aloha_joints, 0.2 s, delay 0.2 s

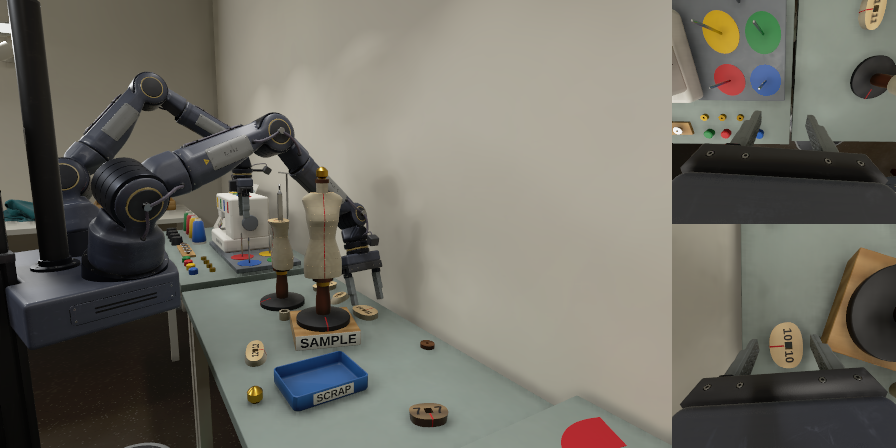R joints -1 69 -32 65 -14 48 104, 573 -385 50, -9 -33 -94, -97 26 0, 74. L joints -21 46 -15 78 -10 60 -10, 552 128 233, 0 -1 -100, -42 -91 1, 64. Torso joints 528. Base. Camera -250 -1009 429, 73 66 -17, 67 -75 0
[-0.364, 0.799, -0.264, 1.369, -0.174, 1.054, -0.173, 0.58, -0.024, 1.203, -0.554, 1.127, -0.244, 0.845, 1.822, 0.67, 0.528, 0.000, 0.000, 0.000]

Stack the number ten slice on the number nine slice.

[-0.364, 0.800, -0.264, 1.368, -0.174, 1.055, -0.173, 0.58, -0.004, 1.253, -0.553, 1.101, -0.235, 0.824, 1.836, 0.67, 0.528, 0.000, 0.000, 0.000]
